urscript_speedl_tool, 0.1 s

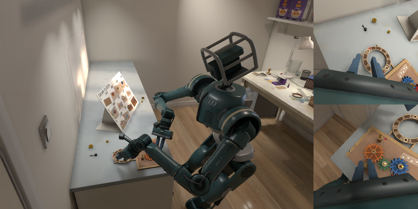R 24 793 902, -24 81 -54, -91 0 42, 14. L -174 770 828, -61 72 35, 49 -1 87, 32. Base. Camera 836, 1 49 87, 100 -2 0

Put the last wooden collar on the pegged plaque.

speedl(in_tool([-0.016, 0.000, 0.021, 0.00, 0.00, 0.00]), a=5) # right
rq_move(255) # right
speedl(in_tool([0.000, 0.000, 0.000, 0.00, 0.00, 0.00]), a=5) # left
rq_move(182) # left
set_base([0.000, 0.000, 0.00])
